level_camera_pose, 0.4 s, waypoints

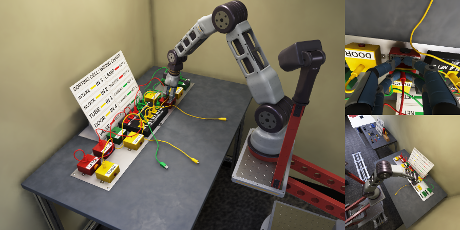R -36 867 1341, -19 98 7, -30 1 -95, 4, tips 19 -10 146, 18 10 146, -18 12 147, -18 -11 147. Base. Camera 930, -1 60 80, 100 2 0
R491717585481598507470501405004t500500500i500500500m500500500r500500500 B500500500

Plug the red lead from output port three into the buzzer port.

R491717585481598507470501404000t500506500i500494501m500497499r500502499
